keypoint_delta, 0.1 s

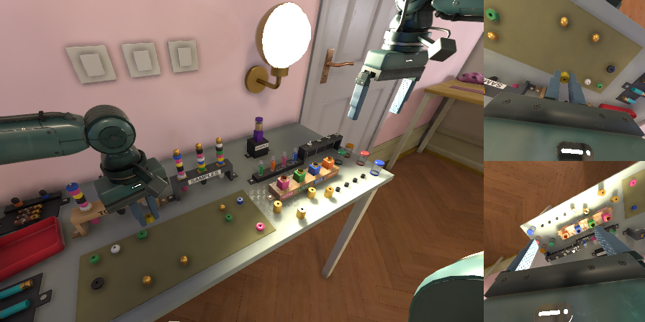R 303 177 436, 0 100 0, -96 0 -30, 110. L -200 351 278, 1 100 1, -74 1 -67, 17. Base. Camera 1209, 0 59 81, 100 0 0

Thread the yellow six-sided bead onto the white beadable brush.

R500500500 L478460534511500512489500488 B500500500
